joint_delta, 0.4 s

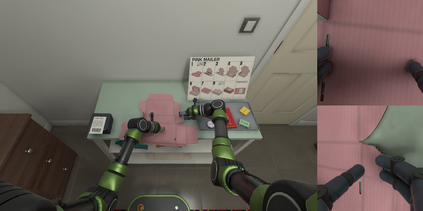R joints 11 18 67 67 -89 68, 617 -158 59, 27 42 -87, 7 -91 -42, 17, tips 0 -16 146, 12 16 147, -12 20 148. L joints -18 3 88 35 -64 89, 545 34 21, 38 2 -92, -3 -100 -3, 104, tips 0 61 146, 12 -60 146, -12 -60 146. Torso joints 641. Base. Head 0 54. Camera 107 -2 891, 58 0 -81, 0 -100 0

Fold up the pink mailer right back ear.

R508485483467540440496t500499499i500501500m500494498 L498503477499511493502t500503499i500500500m500503501 T499 B500500500
